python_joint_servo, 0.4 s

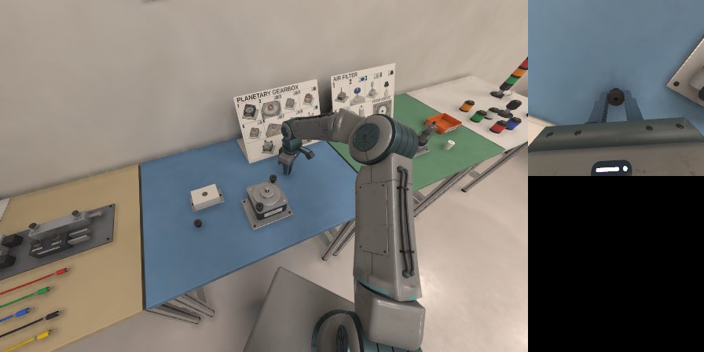R joints -15 55 33 79 -33 56 -27, 566 343 33, 0 -1 -100, -99 14 0, 26. Torso joints 483. Base. Head 26 50. Camera -6 185 690, 58 28 -77, 44 -90 0
arm.servo_j([-0.261, 0.953, 0.571, 1.380, -0.570, 0.976, -0.464])
arm.gripper.move(0.026)
torso.move(0.483)
base.move(0.000, 0.000, 0.000)
head.move(0.452, 0.873)

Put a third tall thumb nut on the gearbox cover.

arm.servo_j([-0.124, 0.833, 0.763, 1.579, -0.663, 0.997, -1.056])
arm.gripper.move(0.000)
